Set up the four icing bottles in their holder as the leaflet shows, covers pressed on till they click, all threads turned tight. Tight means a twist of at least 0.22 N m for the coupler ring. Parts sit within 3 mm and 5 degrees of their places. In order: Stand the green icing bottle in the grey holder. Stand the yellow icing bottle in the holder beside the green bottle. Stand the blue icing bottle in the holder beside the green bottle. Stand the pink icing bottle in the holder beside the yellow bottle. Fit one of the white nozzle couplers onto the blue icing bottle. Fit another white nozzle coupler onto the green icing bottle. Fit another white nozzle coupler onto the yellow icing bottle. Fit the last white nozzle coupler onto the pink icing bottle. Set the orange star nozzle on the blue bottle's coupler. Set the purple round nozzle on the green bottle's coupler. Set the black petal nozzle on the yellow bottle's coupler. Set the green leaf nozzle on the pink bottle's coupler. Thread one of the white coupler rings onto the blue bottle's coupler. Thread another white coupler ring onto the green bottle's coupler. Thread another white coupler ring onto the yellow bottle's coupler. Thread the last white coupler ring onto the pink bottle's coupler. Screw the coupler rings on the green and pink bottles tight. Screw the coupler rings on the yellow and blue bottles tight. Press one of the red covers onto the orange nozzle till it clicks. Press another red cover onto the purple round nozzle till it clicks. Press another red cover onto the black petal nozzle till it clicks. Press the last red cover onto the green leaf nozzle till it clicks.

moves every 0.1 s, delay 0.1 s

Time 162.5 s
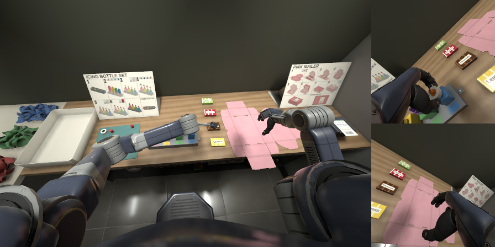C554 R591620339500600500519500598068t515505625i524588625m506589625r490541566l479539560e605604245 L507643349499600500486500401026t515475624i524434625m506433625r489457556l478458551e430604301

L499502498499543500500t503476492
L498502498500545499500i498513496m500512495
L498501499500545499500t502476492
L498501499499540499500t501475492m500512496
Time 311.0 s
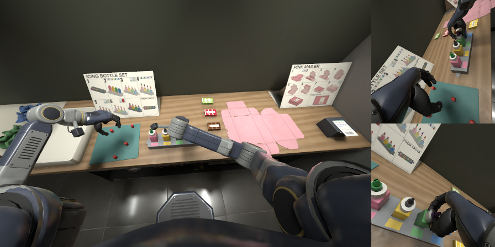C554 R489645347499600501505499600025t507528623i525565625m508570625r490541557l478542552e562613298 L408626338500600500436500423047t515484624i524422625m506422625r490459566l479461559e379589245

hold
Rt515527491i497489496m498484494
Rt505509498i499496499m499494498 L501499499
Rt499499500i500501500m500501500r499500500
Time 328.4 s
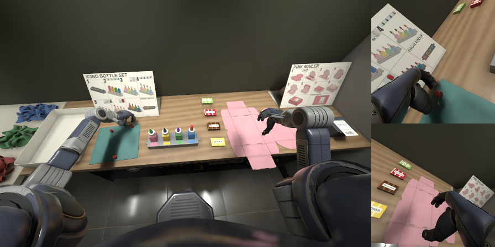C554 R591620339500600500519500598068t515505624i524588625m507588625r490541566l478539559e596614250 L409663372500600500459500409031t516476624i524430626m506430625r490459566l479461560e392600273

L501516500
L501512500t500496500i500506500m500505500
L500503499t500494500i500506500m500506500
Lt500494500i500506500m500506500
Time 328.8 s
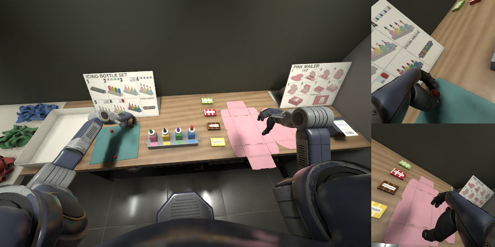C554 R591620339500600500519500598068t515505624i524588625m507588625r490541566l478539559e596614250 L409668372501600500459500409020t515471625i524437626m506436626r490459566l479461560e394602274

Lt500495500i500506500m500506500
Lt500494500i500506500m500506500
Lt500499499i500507499m500501499
Lt500495498i499502499m500502498
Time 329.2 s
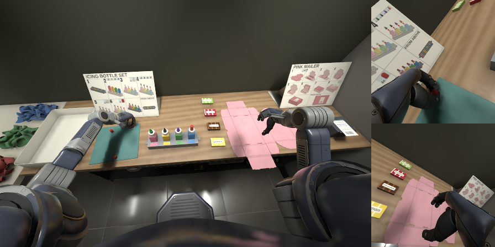C554 R591620339500600500519500598068t515505624i524588625m507588625r490541566l478539559e596614250 L409667372500600500459500409011t515468625i525443626m506440626r490459566l479461560e394602274

Lt501490497i499502499m500504498r500500498l500499498
L500498499t501488497i499502499r500500497l501500497
L502489498t501490497i499504498l501500497
L505477497m500506498r500500497l501499497
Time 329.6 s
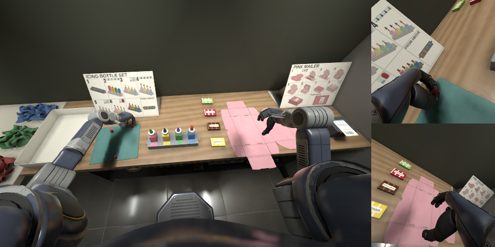C554 R591620339500600500519500598068t515505624i524588625m507588625r490541566l478539559e596614250 L409666372500600500459500409010t515466624i524443626m507439626r490460564l479461557e393602273

L514468495500499500500t501492498r500500497l501500497e489490496
L524463492l500500498e489489495
L532464489t501491498m499506497r500500497l500500498e493493496
L538469487t501489497i499504499l500499498e496495499
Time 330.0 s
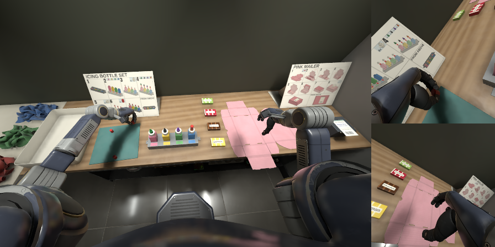C554 R591620339500600500519500598068t515505624i524588625m507588625r490541566l478539559e596614250 L419651369500600500459500409010t515466625i524443625m507440626r490460560l479461554e389598271

L541474487i499505499m499506497r500499497
L543477486500500500500t501488496l500499498
L544479486r500499498
L544481486m500507497r500499498l500499499e504499512
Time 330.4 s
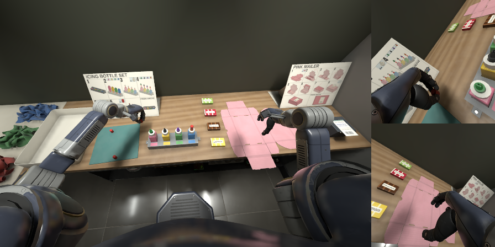C554 R591620339500600500519500598068t515505624i524588625m507588625r490541566l478539559e596614250 L438640363500600500460500408009t515465624i524443626m506440626r490459557l479459552e389598272

L545483485i498506498e506498515
L546484485e509500517
L546486485r499499499e512501519
L546487485500499500500e515501522
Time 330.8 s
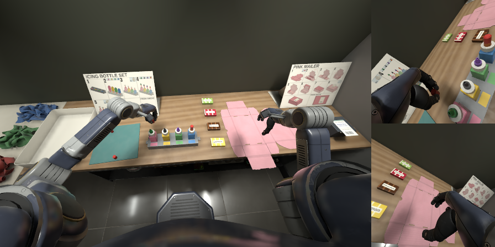C554 R591620339500600500519500598068t515505624i524588625m507588625r490541566l478539559e596614250 L458633357500600500460500408009t515465624i524443626m506440625r490458556l478459551e393598279

L547489485e518500524
L547490485e520500525
L544492485e522500524
L540495486e522501522
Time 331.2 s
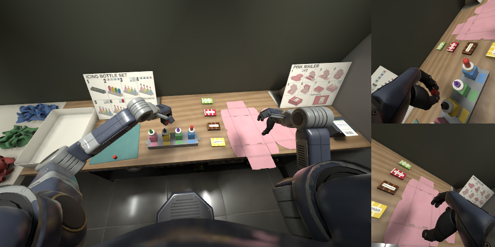C554 R591620339500600500519500598068t515505624i524588625m507588625r490541566l478539559e595614250 L478629351500600500461500408009t515466624i524443626m506440625r489457556l478459551e401598289

L531500489e519501516
L520504493
L509505496t500489497
L502504497
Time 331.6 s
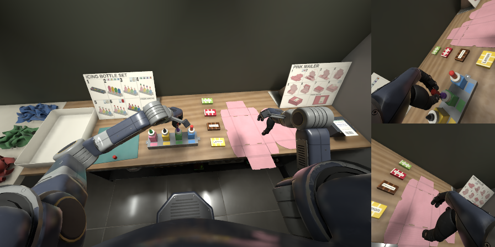C554 R591620339500600500519500598068t515505624i524588625m507588625r490541566l478539559e595614250 L488630348500600500461500408009t515466624i524443626m506440625r489457556l478459551e407599294

hold
L499500499
hold
hold
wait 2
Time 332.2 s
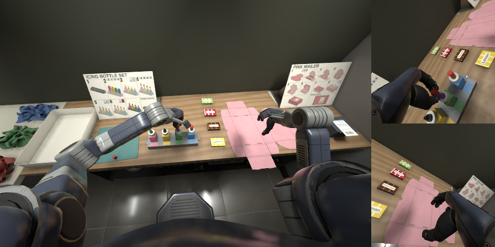C554 R591620339500600500519500598068t515505624i524588625m507588625r490541566l478539559e595614250 L488631348500600500460500408009t515466625i524444626m506440625r489457556l478459551e407599293

L498500499
hold
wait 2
L499500498
L499501497
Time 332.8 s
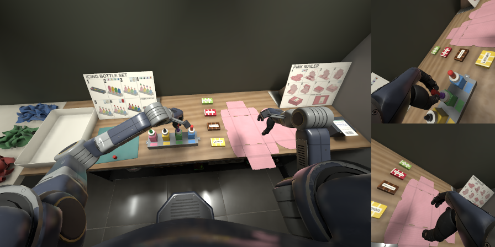C554 R591620339500600500519500598068t515505624i524588625m507588625r490541566l478539559e595614250 L488631348500600500460500408009t515466625i524444626m506440625r489457556l478459551e407600293

L500503497
L500504498
L499505499
L499505499
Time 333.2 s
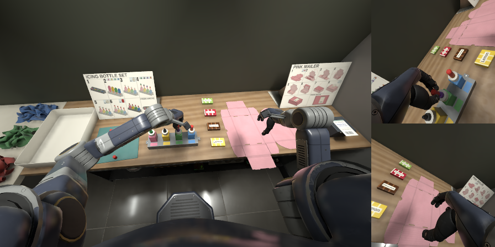C554 R591620339500600500519500598068t515505624i524588625m507588625r490541566l478539559e595614250 L488633347500600500460500408009t515466625i524444626m506440625r489457556l478459551e407601292

L499505499
L499505499
L499505499t499489497i499505498m500506498
L499504499
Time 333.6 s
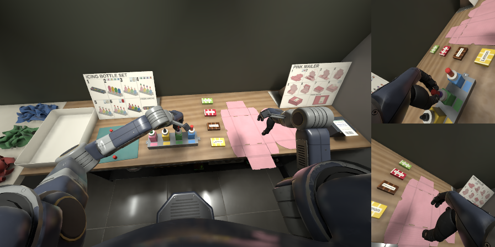C554 R591620339500600500519500598068t515505624i524588625m507588625r490541566l478539559e595614250 L488636347500600500460500408009t515466625i524444626m506440626r489457556l478459551e407602291

hold
hold
L500501499
L500502499t502480493i498508497m500511495r500500501
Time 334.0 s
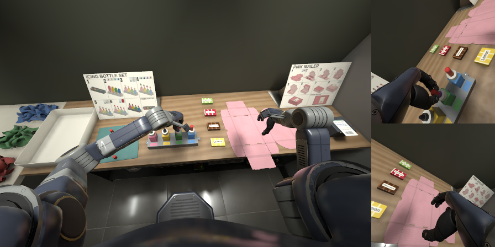C554 R591620339500600500519500598068t515505624i524588625m507588625r490541566l478539559e595614250 L488636347500600500460500408009t514466625i524444625m506440626r489457556l478459551e407602291

L499503499t504470486i497514494m500516492
L499504499t504467484i497515493m499517491
L499506499t504468485r500499499
L499508499
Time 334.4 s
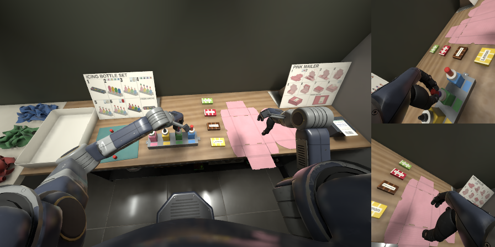C554 R591620339500600500519500598068t515505624i524588625m507588625r490541566l478539559e595614251 L488637348500600501460501408005t514464624i524446624m503441625r490457557l478459551e407603291

L498509499
L498511499t503471486i497511495m503518491
hold
Lt504471486m503516492
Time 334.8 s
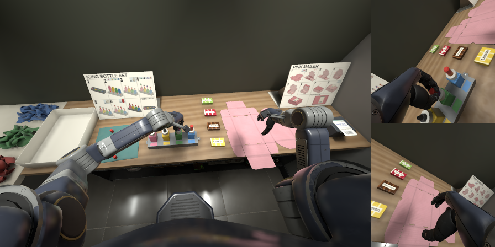C554 R591620339500600500519500598068t515505624i524588625m507588625r490541566l478539559e595614251 L488638348500600501460501408004t516462623i524447624m504439625r490457556l478459551e407603291

hold
hold
L499505499t501485494i498506497m499510496
L499502499t500499500i500499500m499501500
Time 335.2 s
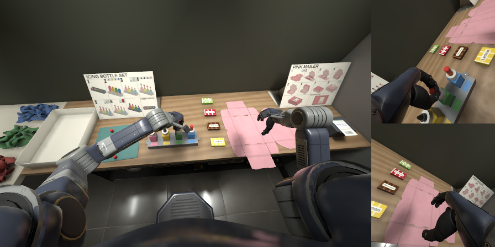C554 R591620339500600500519500598068t515505624i524588625m507588625r490541566l478539559e595614251 L488637348500600501460501408005t515462623i525447624m507437626r490457556l478459551e407603291

L499500500t500501500i500498500m499500500
L499497499t500502500i500497500m500498500
L499495498t500503500i500497500m500497500e499495504
L499491498t500508500i501489501m500494499r500501502l500501502
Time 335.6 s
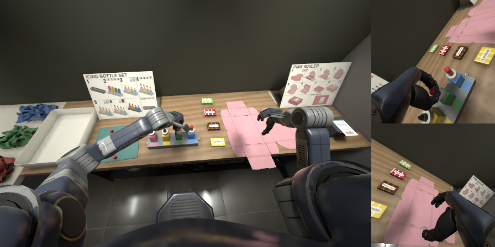C554 R591620339500600500519500598068t515505624i524588625m507588625r490541566l478539559e595614250 L488636347500600500461500408011t515465624i525444624m506435626r490457556l478459551e407602291

L498484498t500511500i500485501m500492499r500500504l500501504
L493479497500499500500t500508501i499489501m500496500r500501504l500501503
L476482491500498500500r500503504l501501505
L458489486500498500500m500502500r500503504e472499473
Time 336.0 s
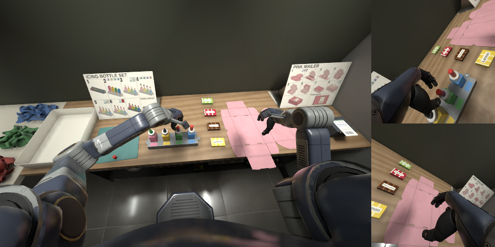C554 R591620339500600500519500598068t515505624i524588625m507588625r490541566l478539559e595614250 L483629346500600500462500408031t515475624i525430625m506429626r490459561l478460555e404600290

L450496484500498500500t500501500i499500500r500501505l501501504e468501463
L449501483500497500500l500500502e472502457
L450505483499497500500r500500502
L451507484499498500500r500500501
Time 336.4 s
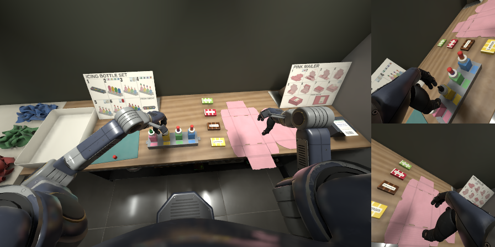C554 R591620339500600500519500598068t515505624i524588625m507588625r490541566l478539559e596614250 L462629339500600500466500406031t515476624i524430625m506430625r490460565l478461559e391601271

L452508484500498500500
L452510484500497501500e486495449
L451512484499497501500e488491452
L451513484499497500500e493491452
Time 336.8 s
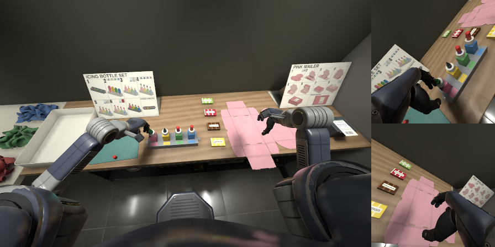C554 R591620339500600500519500598068t515505624i524588625m507588625r490541566l478539559e596614251 L440634332500600500469500405031t515476624i524430625m506430625r490460566l478461559e385600247

L452514484500497500500e497491454
L453515484500498500500
L454517484500498500500
L454520485500497500500
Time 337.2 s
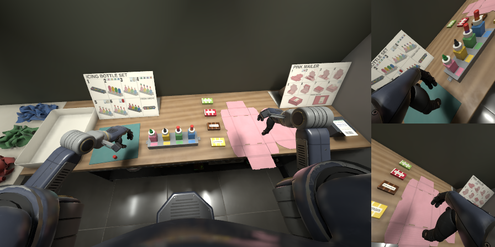C554 R591620339500600500519500598068t515505624i524588625m507588625r490541566l478539559e596614251 L419641326500600500473500404031t515476624i524430625m506430625r490460566l478461559e385595228

L455523486500497500500e503490475
L458526486500498500500e494479483
L465530488500498500500e486471492
L473532490500497501500e485473501
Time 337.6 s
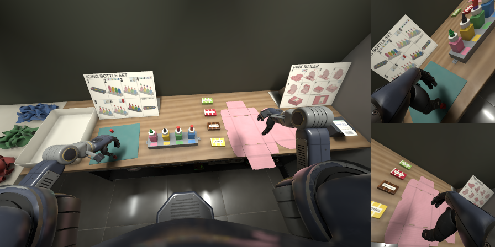C554 R591620339500600500519500598068t515505624i524588625m507588625r490541566l478539559e596614251 L401652320501600500477500403031t515476624i524430625m506430625r490460566l478461559e382587220

L485528494500497501500e489482507
L495522497500498500500e493491509
L499513499e497498506
L501506499e500502502
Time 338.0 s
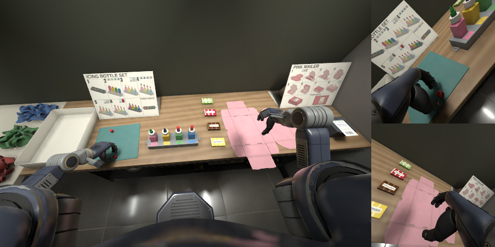C554 R591620339500600500519500598068t515505624i524588625m507588625r490541566l478539559e596614251 L397662319500600500479500402031t515476624i524430625m506430625r490460566l478461559e379582223

L501502499
hold
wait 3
L501499499
hold
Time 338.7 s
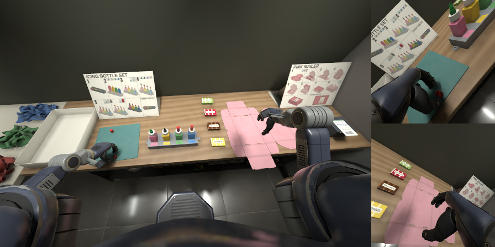C554 R591620339500600500519500598068t515505624i524588625m507588625r490541566l478539559e596614251 L397663319500600500479500402031t515476624i524430625m506430625r490460566l478461559e379582223

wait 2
L501508499t500495500i500504500m500505500
L502516499
L501512500t500495500i500504500m500505500
Lt500496500i500504500m500505500
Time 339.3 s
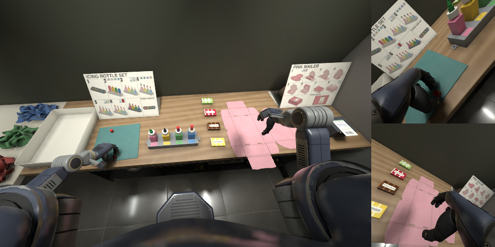C554 R591620339500600500519500598068t515505624i524588625m507588625r490541566l478539559e596614251 L397667319500600500479500402023t515472624i524434625m506434625r490460566l478461559e380585224

L500499499t500496500i500504500m500505500
Lt500496500i500504500m500505500
Lt500496500i500504500m500505500
Lt500496500i500504500m500505500
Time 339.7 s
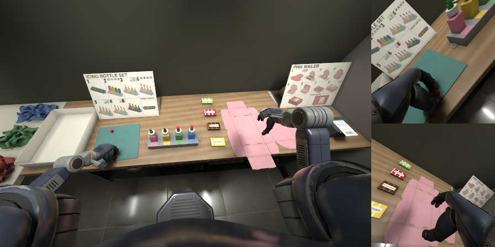C554 R591620339500600500519500598068t515505624i524588625m507588625r490541566l478539559e596614251 L397668319500600500479500402014t515468625i524438625m506440626r490460566l478461559e380585224

Lt500501500i500505500m500500499
Li500505500m500499499
L501498499t500496499i500501500m500503499
L501489499t501489498i499501499m500505499r500500499
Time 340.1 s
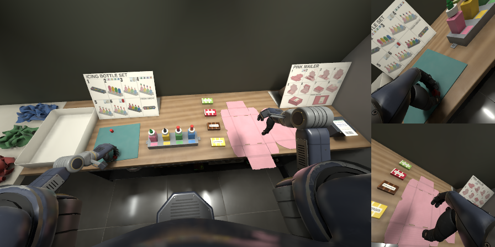C554 R591620339500600500519500598068t515505624i524588625m507588625r490541566l478539559e596614251 L397668319500600500479500402013t515470625i524443626m506440625r490460566l478461559e380585224

L503478500m500505499r500500497l501500497
L510468503t501490497i499503498m500505498
L518461506t500491497r500500497
L526461509500501500500m500506497r500500497l501500498
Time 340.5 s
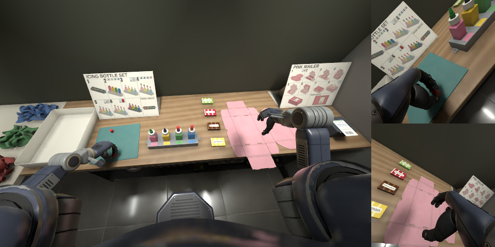C554 R591620339500600500519500598068t515505624i524588625m507588625r490541566l478539559e596614251 L400657320500600500479500402011t516467625i523441625m507441626r490460563l479461557e379581223

L532466511l501500498
L537471513t500490497r500500497l500500498e495503521
L539475514m499506498l500500498
L541478515500501500500r500499497l500500498
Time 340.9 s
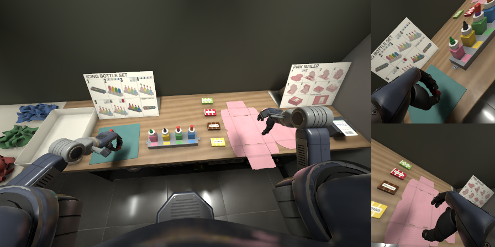C554 R591620339500600500519500598068t515505624i524588625m507588625r490541566l478539559e596614251 L415642326500600500479500402010t516467625i523441625m507442625r490460560l479461554e377582231

L542480515i499504499l500499498
L543483515
L544485515e504510547
L544487516500501500500r500499499l500499499e507508551
